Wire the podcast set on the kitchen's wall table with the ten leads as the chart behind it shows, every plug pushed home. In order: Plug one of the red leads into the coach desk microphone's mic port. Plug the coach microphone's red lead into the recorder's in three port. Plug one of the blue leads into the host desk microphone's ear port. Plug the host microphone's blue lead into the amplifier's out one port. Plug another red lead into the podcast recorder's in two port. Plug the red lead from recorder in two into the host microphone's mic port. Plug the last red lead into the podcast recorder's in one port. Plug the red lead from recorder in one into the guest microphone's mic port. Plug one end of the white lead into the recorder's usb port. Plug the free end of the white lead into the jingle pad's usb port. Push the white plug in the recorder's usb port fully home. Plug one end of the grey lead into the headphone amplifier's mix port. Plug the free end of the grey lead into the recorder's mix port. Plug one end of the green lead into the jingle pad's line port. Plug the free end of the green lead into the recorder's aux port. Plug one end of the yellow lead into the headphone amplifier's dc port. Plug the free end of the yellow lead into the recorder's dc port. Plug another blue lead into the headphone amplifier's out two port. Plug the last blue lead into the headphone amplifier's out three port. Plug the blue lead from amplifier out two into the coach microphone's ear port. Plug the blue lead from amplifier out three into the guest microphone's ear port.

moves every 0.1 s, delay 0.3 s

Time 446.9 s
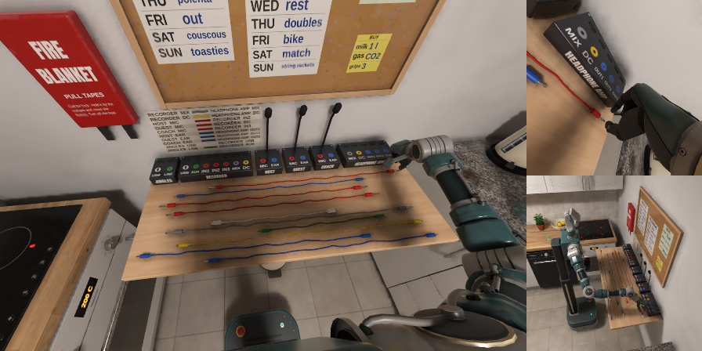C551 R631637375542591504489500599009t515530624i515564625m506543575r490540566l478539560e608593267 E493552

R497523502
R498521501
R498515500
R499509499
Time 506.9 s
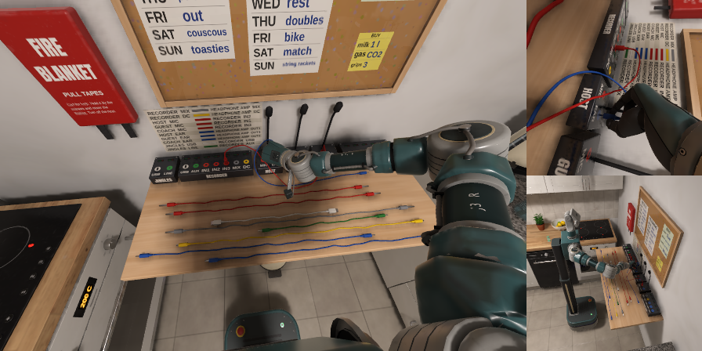C551 R512634383517562576404493527001t515535624i516557625m507544566r490542559l478540554e588558309 E493552

Rt502509498i501492497r500501498l500501498
Rt502511497i501491497m500501499
Rt503512497i502489497m500501499
R499501499500500501500t503516495i503484494
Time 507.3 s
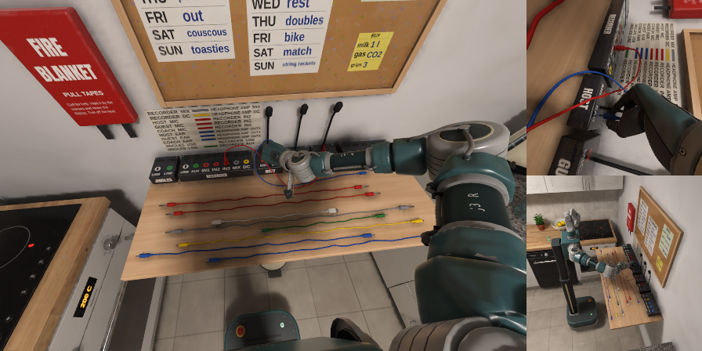C551 R512634383517562576404493527001t514535624i516557625m507544565r490542558l478541553e587558309 E493552

R500503499500500504500t505525490i505475489
R501506498501500507500t505529487i505471485
R503508498502500509500t506530487i506471485
R504509498502500509500m500500499r499501499
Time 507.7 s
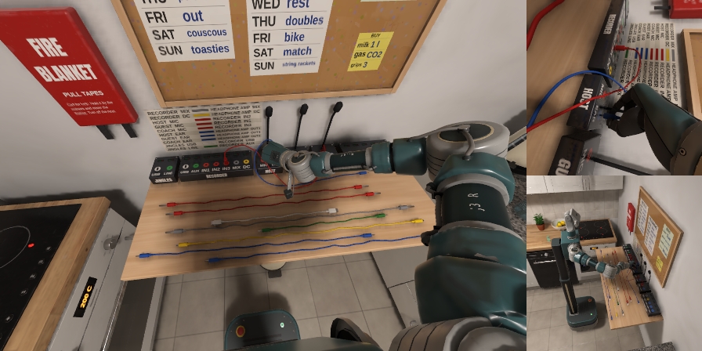C551 R512634383516562576404492527000t514536624i516557625m507545564r490543557l478542552e588560308 E493552

R505509498501500506500t508529487
R504510498
R503512498
R503514498
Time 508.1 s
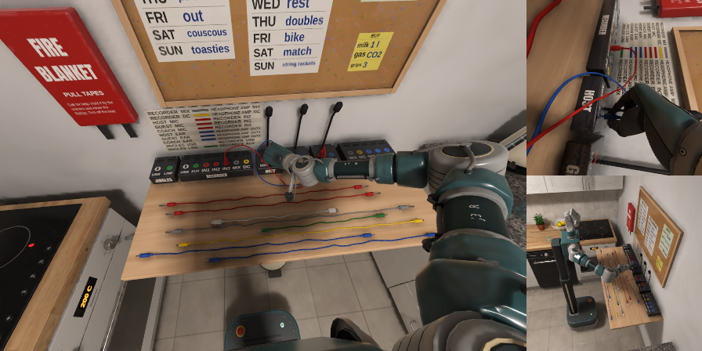C551 R512636383509562578406480527000t512537624i516557625m507545563r490543556l478542552e592568304 E493552

R503513498
hold
R501503498t510526488
R499499499e498495503
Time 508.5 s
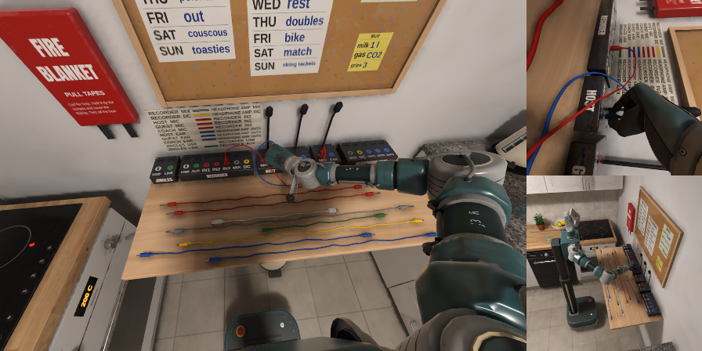C551 R513638384508561579406479526000t511539623i516558625m507545563r489543556l478542551e593570304 E493552

R499499499e498494503
hold
hold
hold
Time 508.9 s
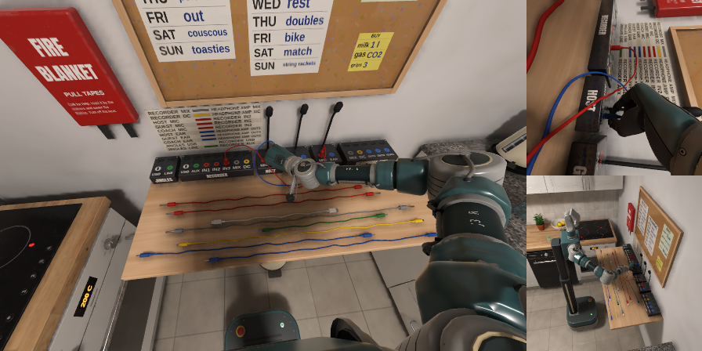C551 R512637383508562578406479527000t512538624i516558625m507545563r489543556l478542551e592568304 E493552

Rt505514495i503484494
Rt499500500i500499500
Rt500499500i500501500
Rt500499500i499501500
Rt501498500i500501500
Rt501497500i500502500
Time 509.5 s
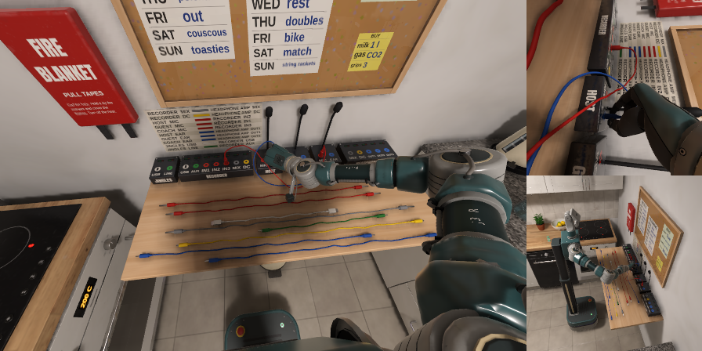C551 R512637383508562578406479527001t512536624i516560626m507545563r489543556l478542551e592568304 E493552

R499499499i500502499
hold
hold
Rt501499500i500499500m500500502r500499502l500500501
Rm500499505r500498503l501499504
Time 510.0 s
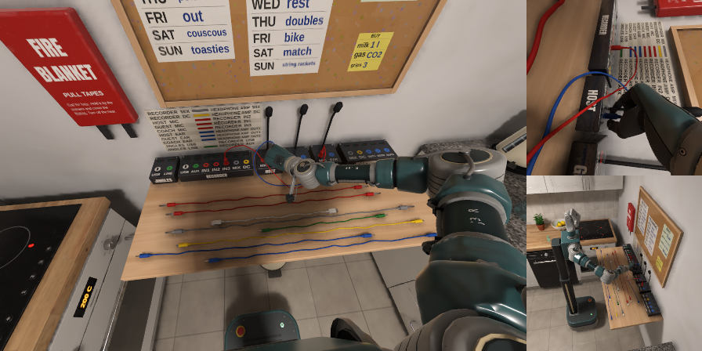C551 R513638383509562578406479527005t513534624i516562626m507545563r489543556l478542551e592568304 E493552

R499499498t502499500m500497506r500498507l500499504
R498497495m500500505r500499504l501498505
R498495491m500500503r500500504l500500503
R498491485t501499500m500500502
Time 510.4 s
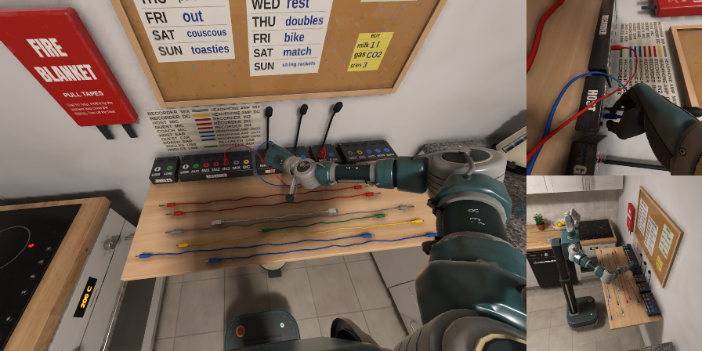C551 R512638383509562578406479527005t514532624i516562625m507544567r490541560l478541554e592568304 E493552

R500486479500501500500m499500502r500500502l500500502
R505481474499503501500m499500502r500500502
R514478472496507503500m500500502
R525476472494511505500m500500502l501499501e524481480
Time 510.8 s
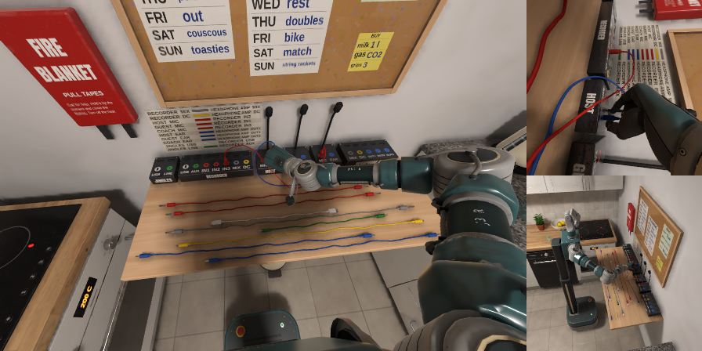C551 R512635378509562578406479527006t515532624i516562625m507543570r490541563l478540557e593567303 E493552

R534476473492514506500m500500502r500499501e526480475
R540478476490516506500m500500502e528480470
R543481481490516506500e527483467
R546486488490516506500
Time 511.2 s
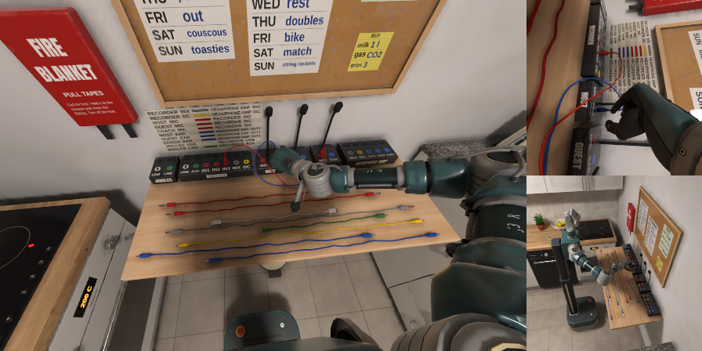C551 R522625366515569571412476541006t515531624i516562625m506543572r490541565l478539559e604559294 E493552

R549491496490517506500
R552495502490517507500
R553497506490517507500
R554498507490516507500
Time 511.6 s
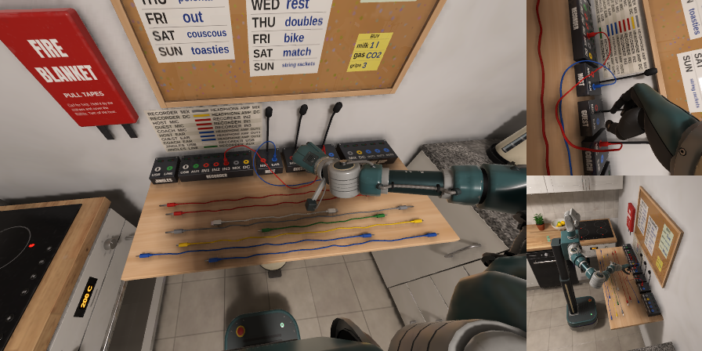C551 R538621361522578558424476561006t515531624i516562625m506543574r490540566l479539560e612554284 E493552

R553498508490516506500
R554498508490517506500
R553499508490517506500
R552503510490517506500
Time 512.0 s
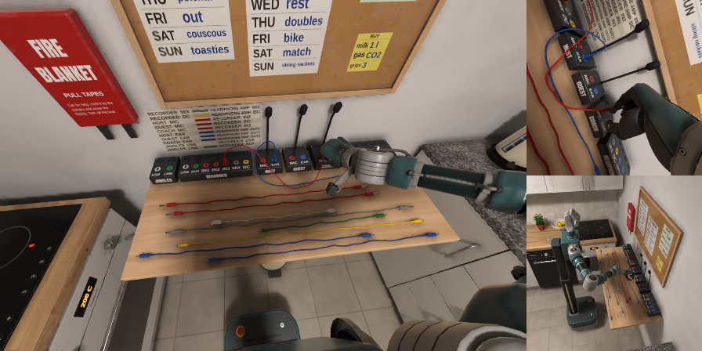C551 R563620363525589538446481582006t515531624i516562625m506543574r490540566l479539560e619552270 E493552

R550509513490516507500
R547515515491516507500
R543521516491516506500
R536524515492513505500
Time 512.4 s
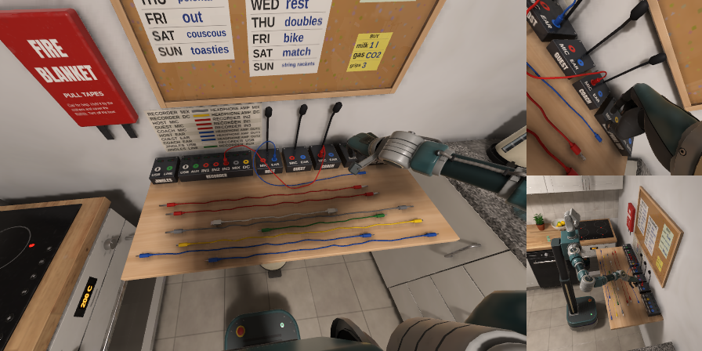C551 R584622367523595519468489594006t515531624i516562625m506543574r490540566l479539560e620551267 E493552

R526526511494510503500
R516524506497506502500
R506519501e495501512
R501511499e497500507
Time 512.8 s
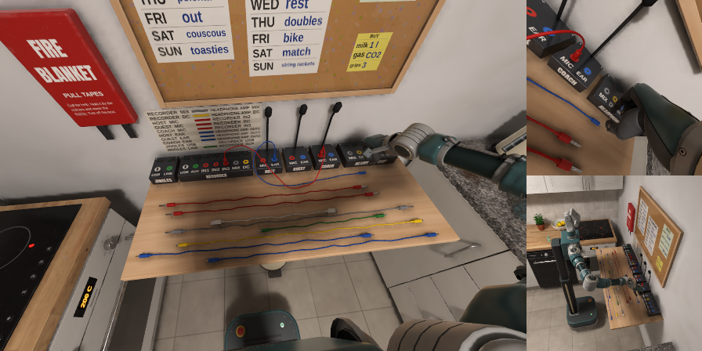C551 R599630372518598505485498599006t515531624i516562625m506543574r490540566l479539560e618552272 E493552

R498504499
hold
hold
hold
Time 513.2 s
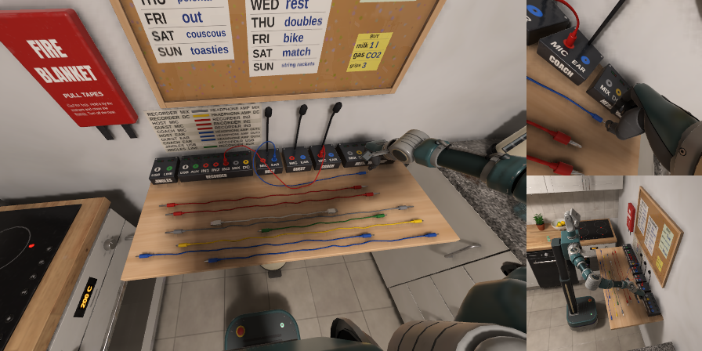C551 R602637373517598503489499599006t515531624i516562625m506543574r490540566l479539560e616552276 E493552

hold
R497506498
R495513498499499500500
R494519499
R494520499
R496517499
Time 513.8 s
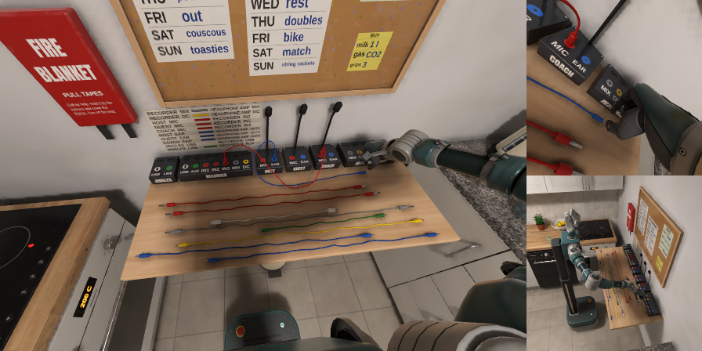C551 R601638373517598503489499599006t515531624i516562625m506543574r490540566l479539560e616553277 E493552

R498512498
R498507498
R499505498
hold
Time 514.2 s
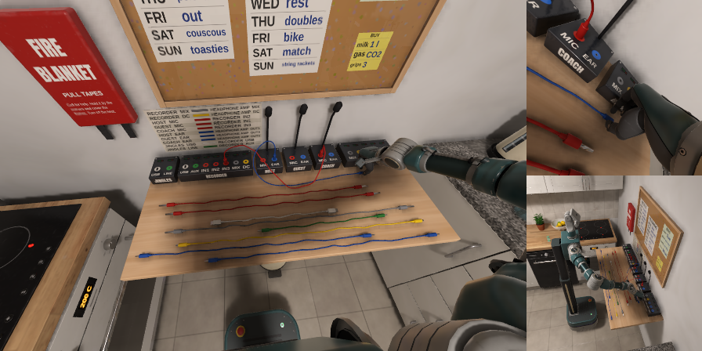C551 R600646373517599502488500599006t515531624i516562625m506543574r490540566l479539560e614555280 E493552

hold
hold
R499501499
R499502499
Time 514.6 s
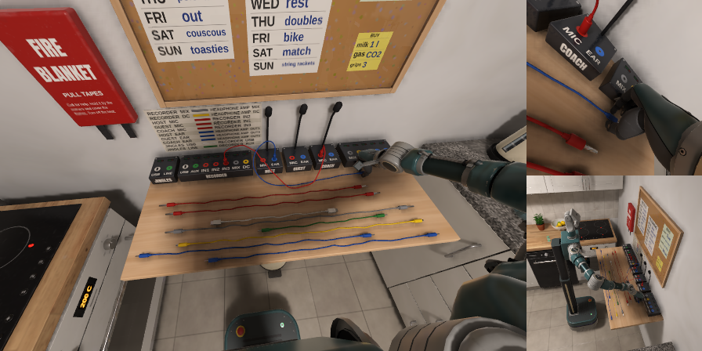C551 R600648373517599502488500599006t515531624i516562625m507543574r490540566l479539560e613556281 E493552

hold
Rt500502500i500498500
Rt501507498i501494498m500501498r500500497l500500498
Rm500500497l501500497
Ri501495498m500500497
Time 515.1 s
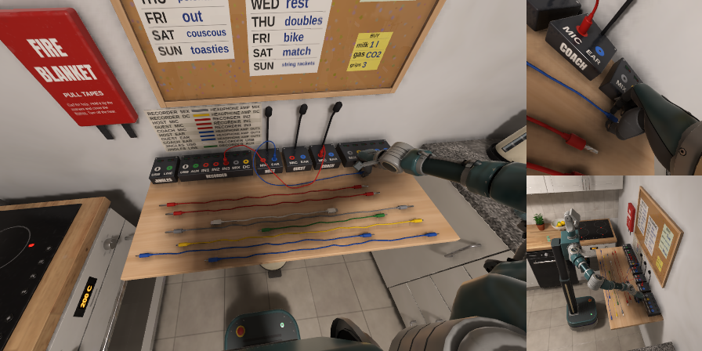C551 R600649374517598502488500599006t515531624i516561625m507543573r490540566l479539560e613556281 E493552

Rt500505499i500496499m500500497r500500497l501501497
Rm500500497
Rm500500497r500500497l501500498
Rt501505499m500500497r500501497l500500498
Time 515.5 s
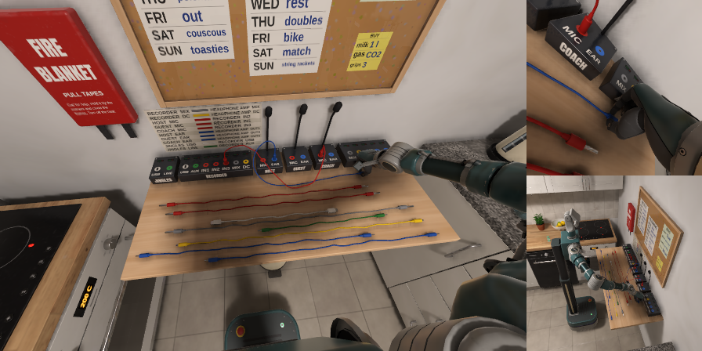C551 R600649373517598502488500599001t515535623i516558624m507543571r490540563l479539557e613556281 E493552

Rt501506499m500500497l500500498
Rm500500497r500501497l500500498
Ri501496499m500500497l500501498
R499498498i501495499m500501498r500501498
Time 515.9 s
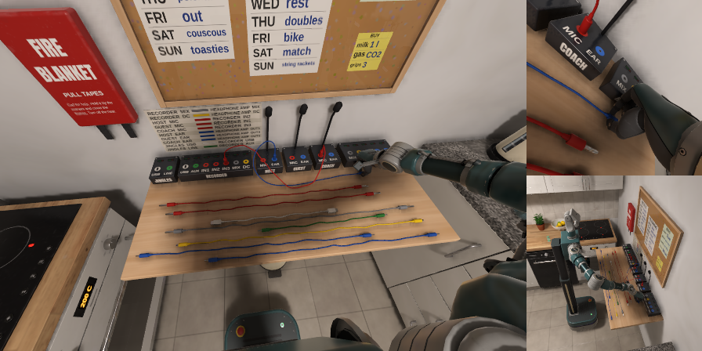C551 R600649373517598502488500599000t515535623i516557624m507543567r490541559l479540554e613556281 E493552

R499495498m500501498
R498492499t501506498i501494498m500501499r500501499l500501499
R498491498r500501499
hold
